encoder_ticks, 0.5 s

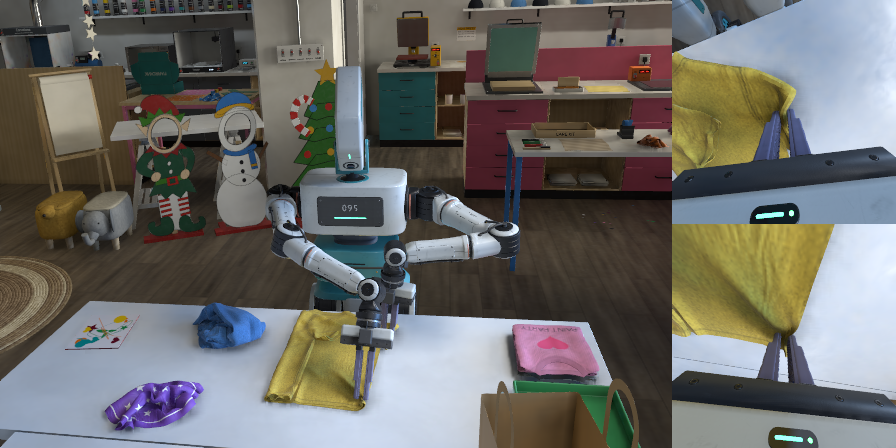R joints 88 -14 -109 51 -115 66 77, 636 88 778, 56 -6 -83, 3 100 -5, 12. L joints 85 45 -94 128 -97 81 75, 335 127 775, -1 -9 -100, 14 99 -9, 13. Torso joints 256. Base. Camera 1919 276 1725, -92 -17 -35, -16 99 -4
3055,1893,812,2634,740,2802,2926,12,3012,2559,973,3500,946,2964,2903,13,256,0,0,2048

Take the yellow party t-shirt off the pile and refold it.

3056,1909,812,2651,741,2799,2928,6,3010,2542,973,3493,946,2968,2913,7,255,0,0,2048
